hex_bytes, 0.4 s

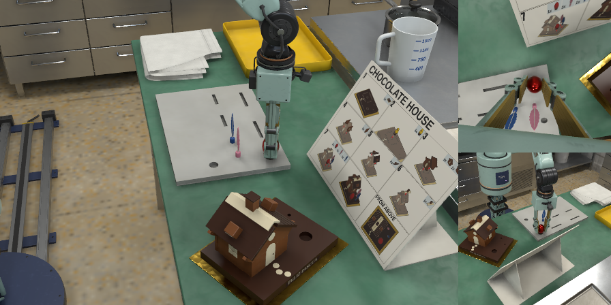R 109 852 1158, 0 100 0, -13 0 -99, 41. Camera 909, 0 61 80, 100 0 0

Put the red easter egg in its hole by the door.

8E6A9A6BB8107F475FC77
